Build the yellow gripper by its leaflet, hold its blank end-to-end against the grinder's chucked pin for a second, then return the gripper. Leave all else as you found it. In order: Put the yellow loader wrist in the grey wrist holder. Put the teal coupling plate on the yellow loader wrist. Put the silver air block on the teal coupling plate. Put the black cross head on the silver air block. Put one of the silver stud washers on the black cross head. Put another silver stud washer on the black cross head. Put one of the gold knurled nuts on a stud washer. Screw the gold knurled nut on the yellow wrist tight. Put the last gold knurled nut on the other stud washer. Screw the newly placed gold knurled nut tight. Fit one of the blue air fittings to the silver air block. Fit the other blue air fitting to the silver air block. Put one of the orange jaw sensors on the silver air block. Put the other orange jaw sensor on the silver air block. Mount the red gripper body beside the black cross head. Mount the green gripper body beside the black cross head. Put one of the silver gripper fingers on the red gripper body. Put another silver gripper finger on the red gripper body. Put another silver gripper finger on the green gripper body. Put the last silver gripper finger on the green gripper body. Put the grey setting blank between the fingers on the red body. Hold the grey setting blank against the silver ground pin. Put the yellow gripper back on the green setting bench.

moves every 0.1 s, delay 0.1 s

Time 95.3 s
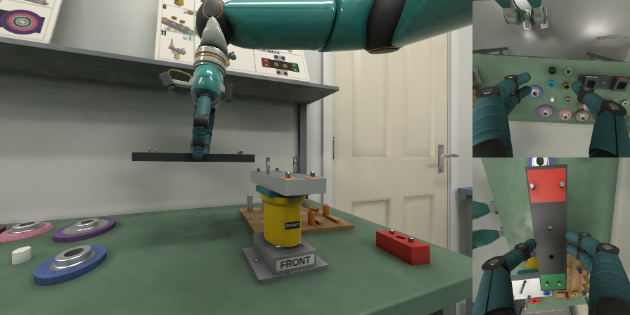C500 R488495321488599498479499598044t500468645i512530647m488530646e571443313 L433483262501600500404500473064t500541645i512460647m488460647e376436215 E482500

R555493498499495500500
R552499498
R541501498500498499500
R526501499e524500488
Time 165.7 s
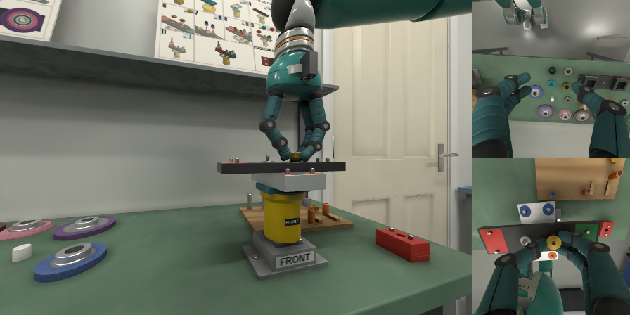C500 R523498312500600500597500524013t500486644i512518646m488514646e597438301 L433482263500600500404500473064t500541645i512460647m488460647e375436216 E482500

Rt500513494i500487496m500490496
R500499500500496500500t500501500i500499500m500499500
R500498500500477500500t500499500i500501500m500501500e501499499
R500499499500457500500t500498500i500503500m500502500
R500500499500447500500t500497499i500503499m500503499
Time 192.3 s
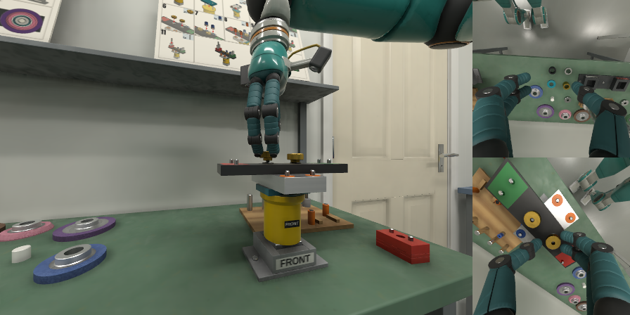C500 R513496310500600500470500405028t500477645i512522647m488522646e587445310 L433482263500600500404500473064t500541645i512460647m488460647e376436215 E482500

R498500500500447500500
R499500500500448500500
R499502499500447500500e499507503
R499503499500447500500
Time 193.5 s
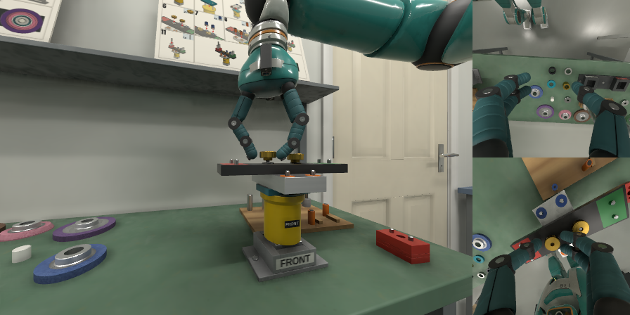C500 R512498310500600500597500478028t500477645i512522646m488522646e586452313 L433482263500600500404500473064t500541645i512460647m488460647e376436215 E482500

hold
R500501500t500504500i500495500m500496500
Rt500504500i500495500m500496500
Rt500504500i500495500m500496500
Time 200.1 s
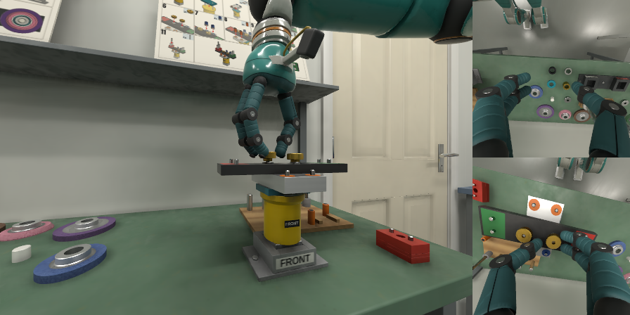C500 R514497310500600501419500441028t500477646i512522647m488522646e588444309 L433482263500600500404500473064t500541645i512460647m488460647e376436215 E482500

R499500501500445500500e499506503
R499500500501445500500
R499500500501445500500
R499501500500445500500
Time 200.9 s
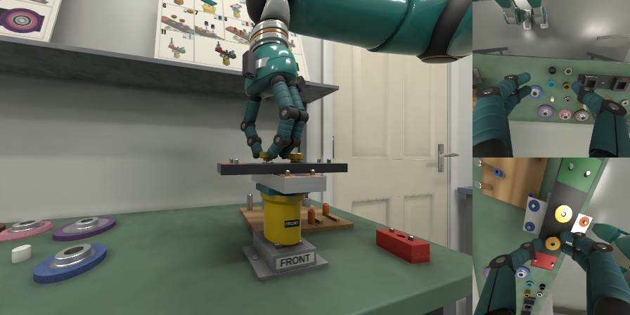C500 R512497310500600500572500431028t500477646i512522647m488522646e586452312 L433482263500600500404500473064t500541645i512460647m488460647e376436215 E482500

R500503499500453500500
R499501499500474500500
hold
hold
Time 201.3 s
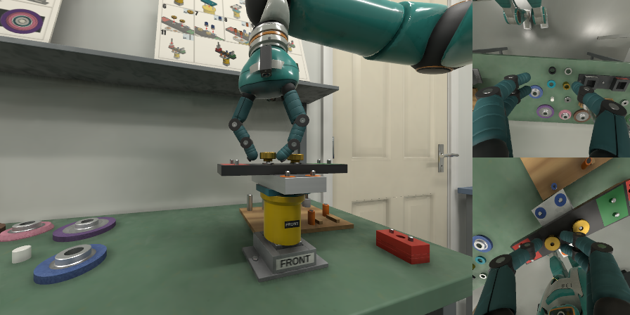C500 R512498310500600500597500477028t500477646i512522647m488522646e586454313 L433482263500600500404500473064t500541645i512460647m488460647e376436215 E482500

R501500501500500500500t500503500i500498500m500498500
Rt500505500i500495500m500495500
R500501500t500505500
Rt500505500i500495500m500495500
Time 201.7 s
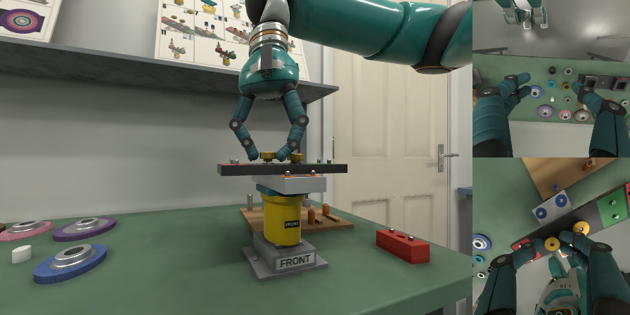C500 R513498310500600500597500478024t500480646i512520646m488521646e586454313 L433482262500600500404500473064t500541645i512460647m488460647e376436215 E482500

Rt500501500i500495500m500495500
Rt500501500i500499500m500499500
Rt500510496i500494497m500494497
Rt500521490i500486494m500486494
Rt500530484i500478490m500478490
Rt500528485m500479491
R500500500500502500500
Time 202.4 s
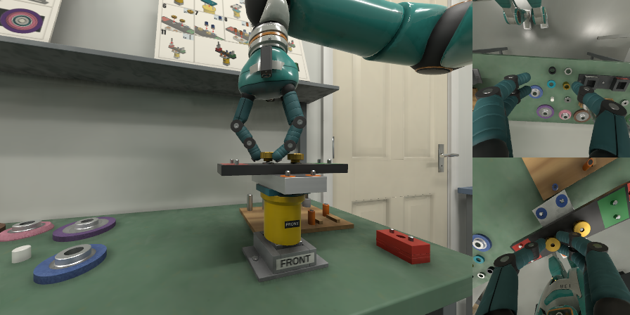C500 R512498310500600500597500478014t500485645i512515646m488516646e586454313 L433482263500600500404500473064t500541645i512460647m488460647e376436215 E482500

R501500500500519500500m500478491
R501500500500540500500e501493497
R501500501499552500500
R501500501499555500500e503491496
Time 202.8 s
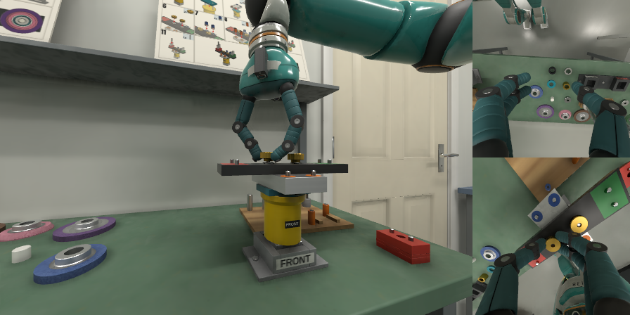C500 R513498310500600500587500451013t500485645i512514646m488516646e586452313 L433482263500600500404500473064t500541645i512460647m488460647e376436215 E482500

R501500501500555500500
R501500500500555500500
R501500500500556500500e502491496
R501500500500555500500
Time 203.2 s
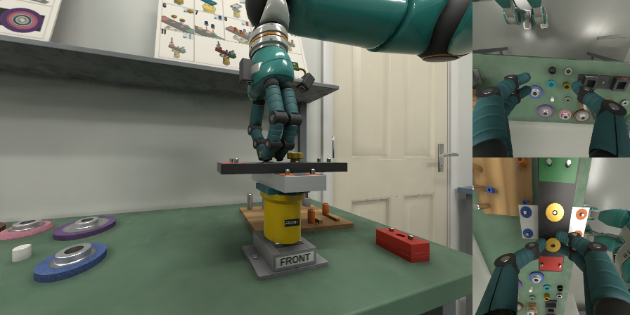C500 R513498311500600500524500403013t500485645i512514646m488516646e587449311 L433482263500600500404500473064t500541645i512460647m488460647e376436216 E482500

R501500500500555501500
R501500500499556501500e504494496
R501500500499556500500
R501500500500555500500
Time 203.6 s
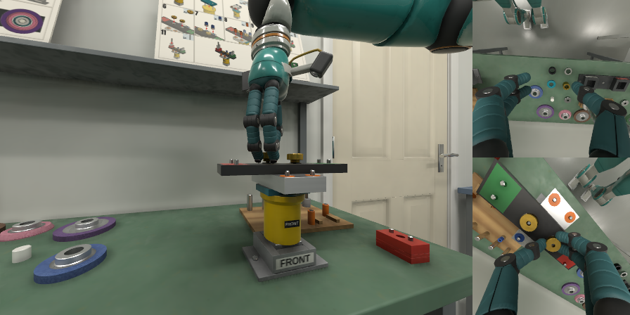C500 R513498310499600500445499417013t500485644i512515646m488516646e588446310 L433482263500600500404500473064t500541645i512460647m488460647e376436215 E482500

R501500499500555500500e501492496
R501500499499556500500
R500500499499556500500e500491496
R500500500500555500500
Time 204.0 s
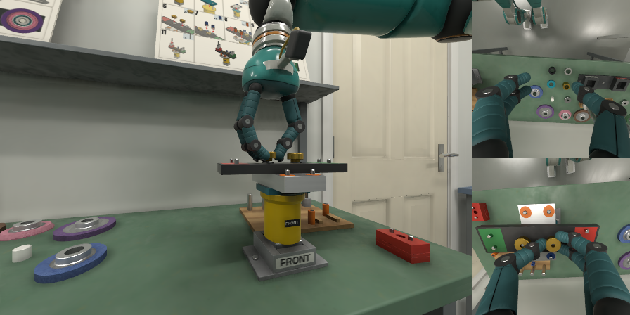C500 R514498310499600500401499484013t500485644i512515646m488517646e588443308 L433482263500600500404500473064t500541645i512460647m488460647e376436216 E482500

R500500500500555500500
R500500500499555500500e500491496
R500500500499555500500
R499500500500555500500
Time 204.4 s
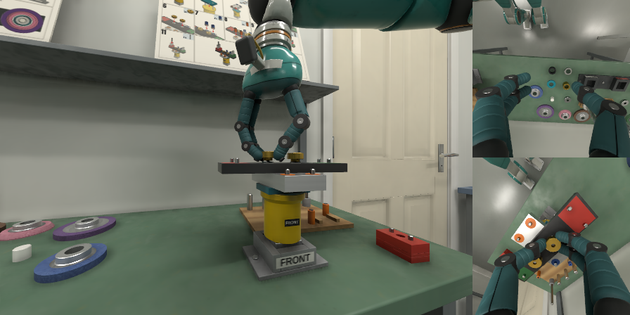C500 R513498310499600500421499561013t500485644i512515646m488516646e588439307 L433482263500600500404500473064t500541645i512460647m488460647e376436215 E482500

R499500500500556500500t500523488i500482492m500479491
R499500500500556501500t500526486i500480491m500477489e499492496
R499500500500555501500
R499500500499555500500e498491496
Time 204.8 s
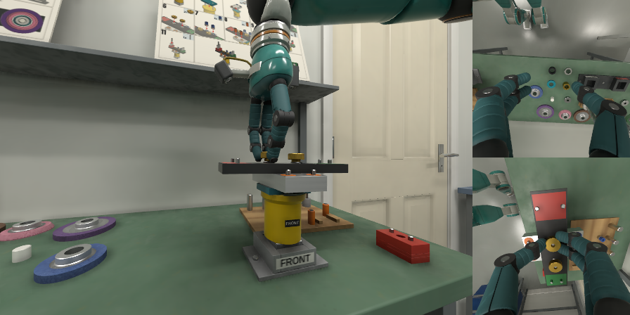C500 R513498309500600501491499600013t500485644i512514646m488516646e587436305 L433482263500600500404500473064t500541645i512460647m488460647e376436215 E482500

R499500501499556500500m500478490
R499500501500556500500
R500500501500555501500e499491495
R500500501500553501500
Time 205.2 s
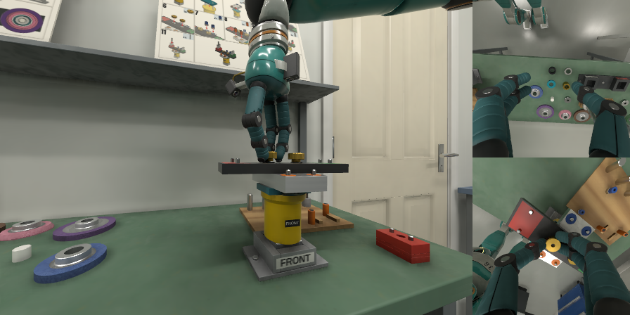C500 R512498310500600501575500567013t500485644i512514646m488516646e586432303 L433482263500600500404500473064t500541645i512460647m488460647e376436215 E482500

R500500501500537500500
R500500500500516500500
hold
hold
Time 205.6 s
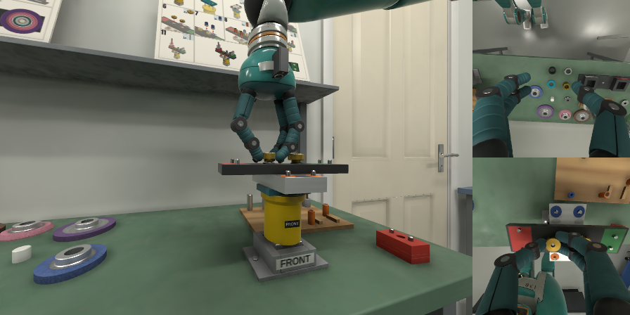C500 R512499310500600501596500529013t500485644i512514646m488516646e586431303 L433482263500600500404500473064t500541645i512460647m488460647e376436215 E482500

R501497500t500522489i500483493m500481492
R501495500500496500500t500510496i500493497m500492497
R500495499500477500500t500499500i500501500m500501500
R499496499500457500500t500498500i500501500m500501500e501504502
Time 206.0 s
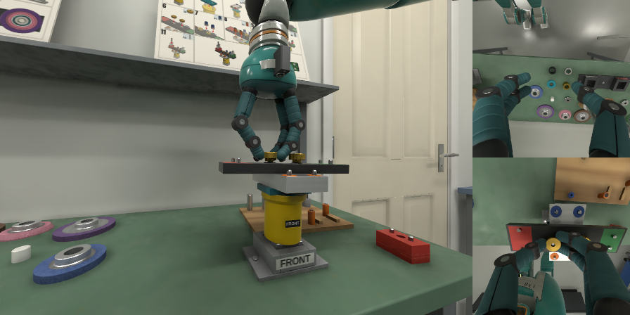C500 R513498310500600501594500535015t500485645i512516646m488517646e586431302 L433482263500600500404500473064t500541645i512460647m488460647e376436215 E482500

R500497499500447500500t500497500i500502500m500502500e501505502
R501498499500445499500t500497500i500503500m500503500
R502500499500444499500t500498499
R501501500500444499500e502507504
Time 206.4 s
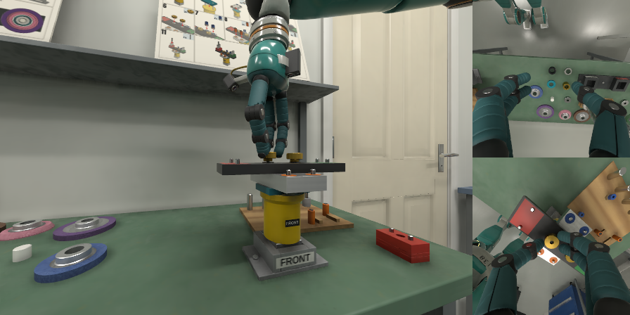C500 R513496309500600500542500591022t500480645i512518646m488520646e587433304 L433482263500600500404500473064t500541645i512460647m488460647e376436216 E482500

R501501500500445500500i500502500
R501500500500445500500t500498501i500502500
R501501500501445499500t500498501i500502500m500501500e501506503
R501500500501444499500
